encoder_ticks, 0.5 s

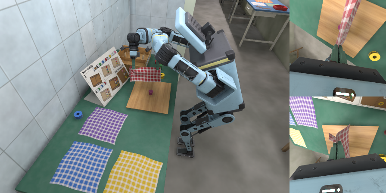R joints 130 10 -88 62 114 -83 45, 591 22 221, -6 38 -92, 13 -91 -38, 2. L joints 148 -1 -103 89 120 -101 93, 414 -6 221, -5 37 -93, 15 -91 -37, 2. Torso joints 372. Base. Camera 367 1051 912, 9 -72 -68, -99 -15 3
3530,2163,1046,2758,3342,1108,2558,2,3735,2036,881,3055,3417,896,3104,2,372,0,0,2048

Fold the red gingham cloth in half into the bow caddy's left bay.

3530,2163,1046,2759,3342,1108,2559,1,3735,2037,881,3056,3418,896,3104,0,372,4,-78,1969
